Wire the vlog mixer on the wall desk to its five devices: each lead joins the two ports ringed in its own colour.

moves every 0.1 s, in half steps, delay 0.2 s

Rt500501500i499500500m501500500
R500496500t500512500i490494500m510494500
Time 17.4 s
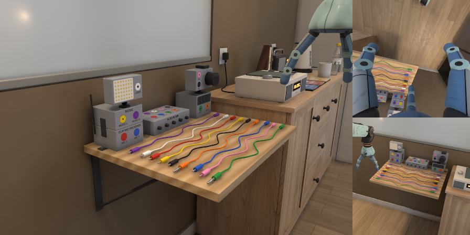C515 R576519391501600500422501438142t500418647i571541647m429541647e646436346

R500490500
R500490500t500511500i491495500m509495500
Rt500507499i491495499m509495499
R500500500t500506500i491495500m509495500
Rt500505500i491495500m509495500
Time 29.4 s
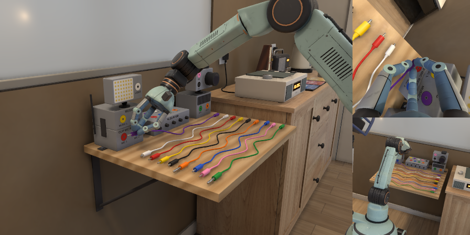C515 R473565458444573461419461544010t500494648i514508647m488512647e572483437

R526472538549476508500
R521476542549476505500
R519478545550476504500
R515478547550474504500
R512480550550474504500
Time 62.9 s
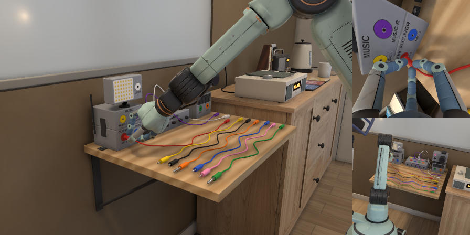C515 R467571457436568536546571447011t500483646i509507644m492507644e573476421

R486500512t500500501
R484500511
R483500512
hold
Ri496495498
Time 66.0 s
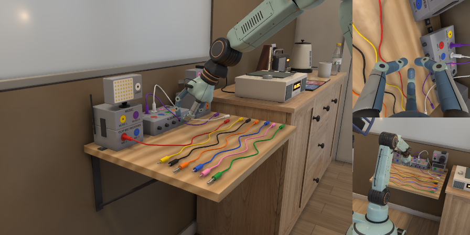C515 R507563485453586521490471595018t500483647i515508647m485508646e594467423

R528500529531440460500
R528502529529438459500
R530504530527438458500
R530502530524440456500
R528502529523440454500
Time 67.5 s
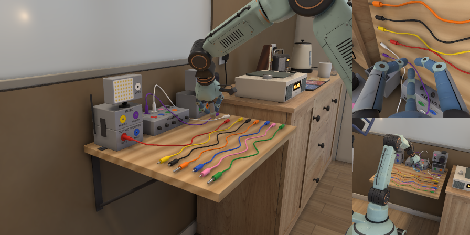C515 R533566510522585548420544458018t500483647i515508647m485508646e581475432

R531516532499480462500
R523518526500490474500
R515516517500498487500
R508512509
R504508505
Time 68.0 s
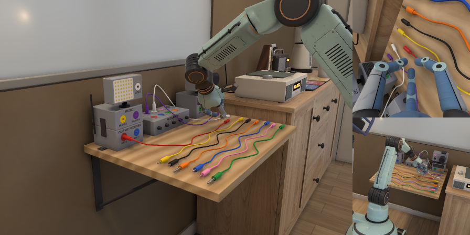C515 R541570519541572556456569442018t500483647i515508647m485508646e575481437

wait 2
R500500500
hold
R502500501
R508506509500498500500
R517514521502496501500
R522520527502496501500
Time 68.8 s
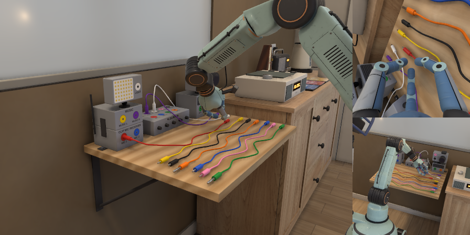C515 R542571520541572556457569442018t500483647i515508647m485508646e574482438

R524524528502496501500
R517526523
R512526517500500497500
R505524509
R502520504498500499500
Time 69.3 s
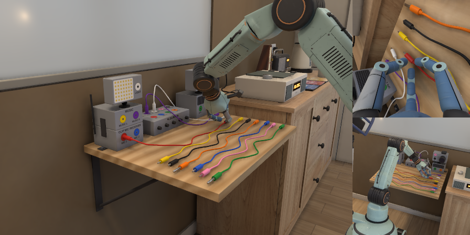C515 R547576526539572558458570442018t500483647i515508647m485508646e575483441

R500512500498500499500
Ri501504501
R502508501i501506502m499505502
Rm499506503
Ri491499498m508499499
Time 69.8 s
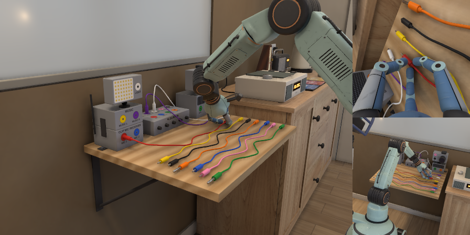C515 R548579527540571557459570441015t500483647i514504645m486505645e574485443

Ri487496493m513496493
hold
Ri494499497m507500496
Rt500500499i495501498m507501497
Rt500501499
Rm508500497
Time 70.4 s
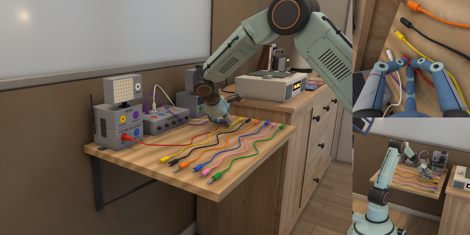C515 R548580527541571557459570441008t500482647i509502643m491502643e573485443

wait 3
R498492499
R500482497
R498470496i493499497m508499496
R495462496i491498495m509498495
R495460496i490498494m510497494
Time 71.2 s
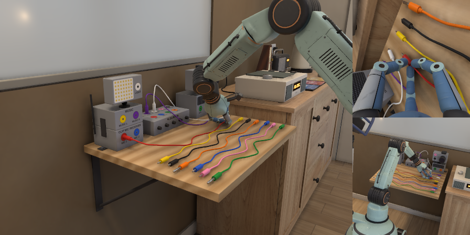C515 R548578527541572557459570441007t500483646i509503643m492503643e574485442

R496464495t500500501i489497494m511497494
R500478497
R500492500i490498495
hold
hold
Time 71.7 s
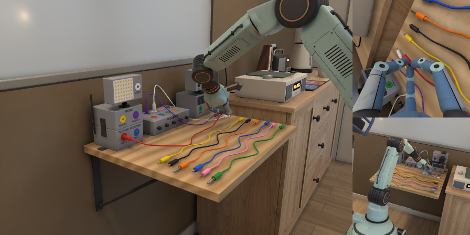C515 R547569526541572557459570441007t500483647i509502643m492502643e576481440

R494476495504502508500
R486454492505504519500
R474452488506510532500
R461464485503516542500
R452470483500520548500
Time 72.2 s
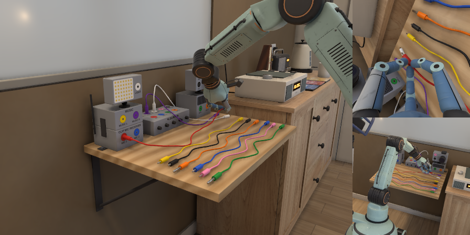C515 R546564525536573558454568443007t500483647i509502643m492502643e579478437

R451474482498522552500
R446474481498522554500
R446476481497522553500
R445478480492524552500
R445478483491526551500
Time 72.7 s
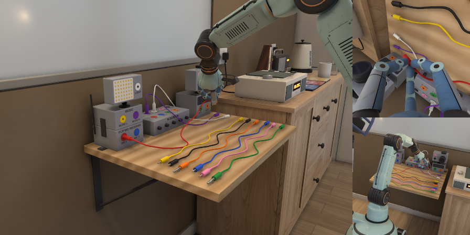C515 R532556520511583554419539456007t500483647i509502643m492502643e585473432

R443480482491526551500
R442482480489526550500
R440482479486526550500
R439482481485526549500
R437484479480526548500
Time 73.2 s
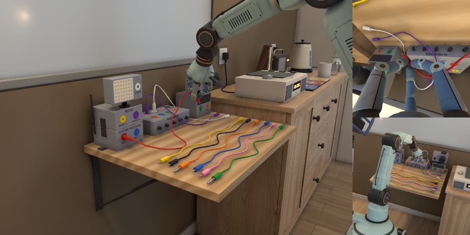C515 R516551515482586548403492478007t500483647i509502643m492502643e588471429

R436488478479526547500
R434490477479528547500
R436490478479526544500
R439494481478524541500
R441500482479522537500
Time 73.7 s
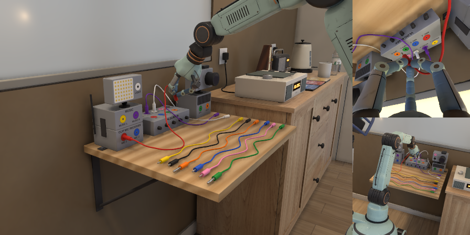C515 R499547509458580542413452505007t500483647i509502643m492502643e587471428

R449518488480516525500
R459534494485510516500
R474534500491506505500
R489526501
R497516500
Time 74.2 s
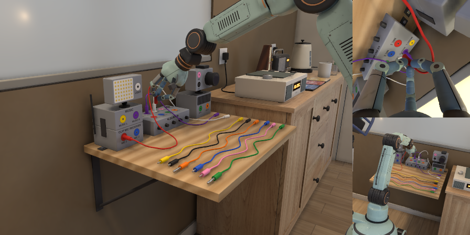C515 R483548505442572538435431533007t500483647i509502643m492502643e582474431

R499508502
hold
hold
hold
R503508500498500499500
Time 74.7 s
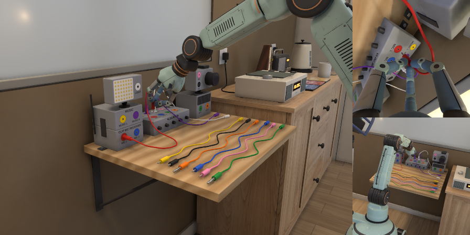C515 R480553505442573537437431536007t500483647i509502643m492502643e580476433

R504516498497500498500
R501518498497502498500
R499514502
R498510503
R499510504
R500510503
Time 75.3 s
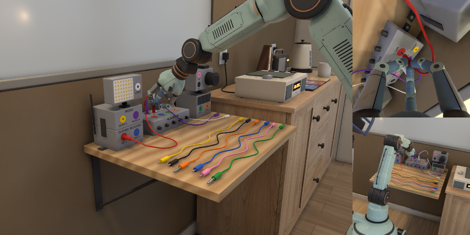C515 R481557505443574536436433538007t500483647i509502643m492502643e579477433

R501510498
R501512498
R501512498
R500510500
hold
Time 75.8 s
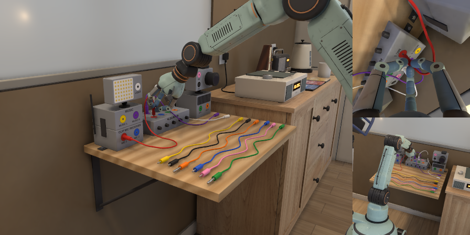C515 R481559505443574536436433537007t500483647i509502643m492502643e578477434

R500506500
hold
hold
R501510498
R501514498
R501516498
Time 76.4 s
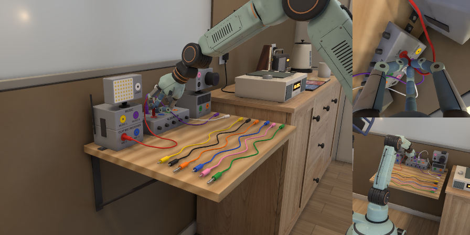C515 R481560505443574536436433537007t500483647i509503643m492502643e578478434

R503518500498502499500
R501518498
R501520498
R500520500m511495494
R500522500i490494494
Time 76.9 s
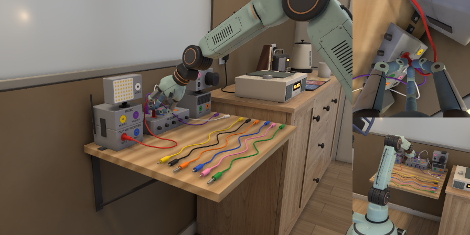C515 R481561505443574537437432538008t500483647i509504643m492504643e578478434

Ri492494495
hold
hold
R500510500498500499500i506503504m492504504
R503500500500500500500i507503504m490504504
R517488498i508504505m489505505
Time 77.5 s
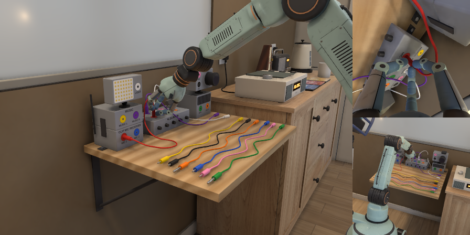C515 R481562505443573537437432538009t500483647i510506643m492506643e578478434

R536476495498504499500i506503503m493503502
R564486489488516499500i501500500m499500500
R583504484473526499500i498499499m502499499
R587514466455538503500m503499499
R582514447441548505500
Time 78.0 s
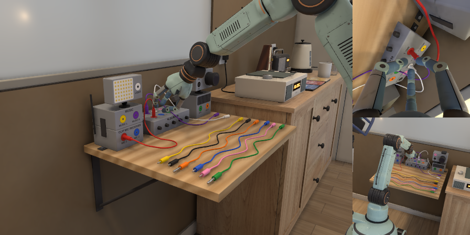C515 R490559504445574538439433543022t500483647i517510648m482510648e583473431

R573510432435552505500
R565506419432552506500
R556504412432550503500
R548506408430548502500
R542508406430548499500
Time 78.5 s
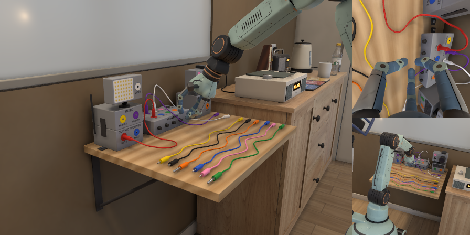C515 R511562488453587517472468590019t500483647i515509647m485509647e594467424

R536508404430546496500
R530510402429544493500
R525512406427542489500
R517512412430538486500
R511514417435532485500
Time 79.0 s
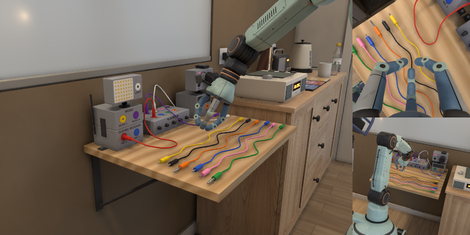C515 R522565461454587481516530594019t500483647i515509647m485509647e600464419

R502520426447520487500
R491522437460508489500
R487520457476500492500
R490516477488496496500
R493512489
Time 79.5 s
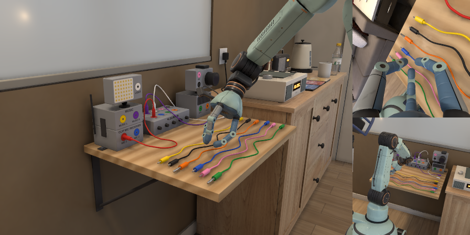C515 R524569439456574449543567561019t500483647i515509647m485509647e596466422

R495506496498498499500
R498502499
hold
hold
R492508491502500501500
